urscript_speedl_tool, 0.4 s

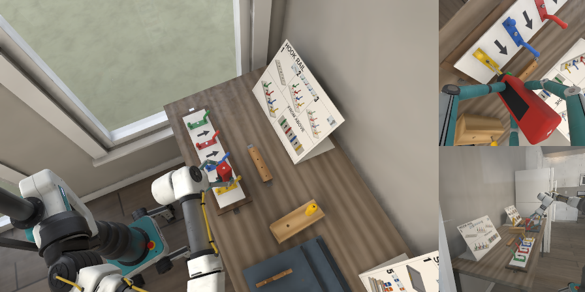R -77 1003 344, 44 82 37, 62 -58 53, 40, tips 0 -19 197, 22 18 199, -25 20 199. Base. Camera 1176, -8 90 42, 100 9 0

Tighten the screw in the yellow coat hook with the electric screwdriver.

speedl(in_tool([0.000, 0.000, 0.000, 0.00, 0.00, 0.00]), a=5)
rq_move(219)
set_thumb([0.000, -0.002, 0.003])
set_index([0.000, 0.000, 0.000])
set_middle([0.003, 0.001, 0.000])
set_base([0.000, 0.000, 0.000])
